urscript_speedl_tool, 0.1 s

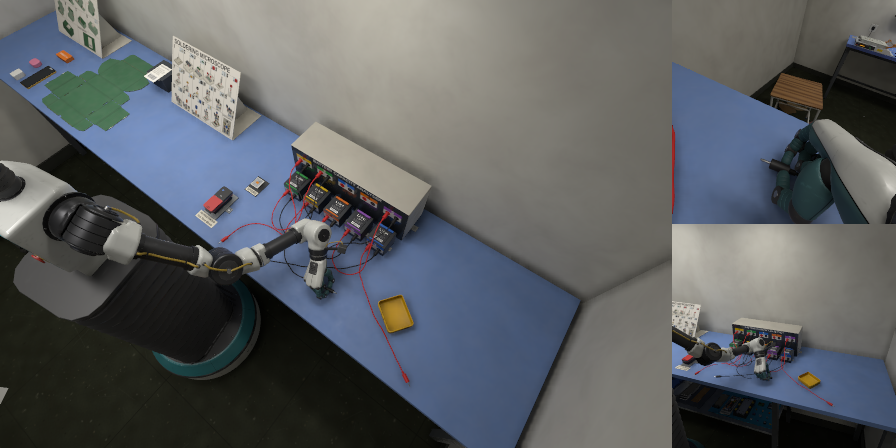R -55 1191 396, 36 91 -23, -50 -2 -87, 0, tips 17 35 106, 19 56 108, 7 44 69, -10 40 62, -21 40 56. Base. Camera 1207, -2 87 49, 100 3 0

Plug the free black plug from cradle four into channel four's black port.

speedl(in_tool([0.187, 0.009, -0.119, 0.09, 0.30, -0.22]), a=5)
rq_move(255)
set_thumb([0.000, 0.000, 0.000])
set_index([0.000, 0.000, 0.000])
set_middle([0.000, 0.001, -0.018])
set_ring([0.001, 0.000, -0.025])
set_little([0.000, 0.000, 0.000])
set_base([0.000, 0.000, 0.00])
